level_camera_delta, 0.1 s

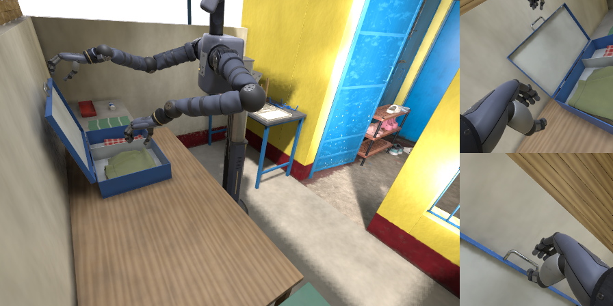R -749 280 1046, -51 79 -34, -66 -61 -43, 32, tips 15 24 124, 21 70 125, 4 71 125, -12 71 122, -28 74 109. L -354 473 839, -30 95 0, 95 30 2, 40, tips 15 -20 124, 21 -74 126, 4 -74 126, -13 -75 122, -28 -77 110. Base. Camera 806, 4 52 85, 100 -7 0

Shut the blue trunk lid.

R483508479500500500497t500500500i500499500m500499500r500499500l500498500 L500500500500500500501t500500500i500500500m500500500r500500500l500500500
